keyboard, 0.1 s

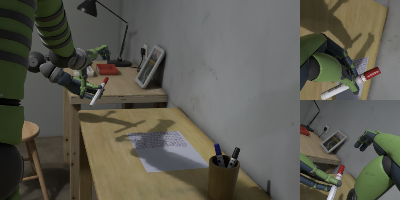R -170 318 1205, 19 82 55, 32 -58 75, 118, tips 16 -51 124, 23 134 126, 6 134 127. L -162 366 1252, 93 0 -37, -21 -82 -53, 11, tips 13 -28 146, 23 -54 144, 6 -55 145. Camera 528, 2 30 95, 100 -7 0

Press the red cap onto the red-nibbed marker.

R> d1 f4 w2 e1 thumb 0 5 6 index 0 -5 5 middle 0 -6 4 L> x11
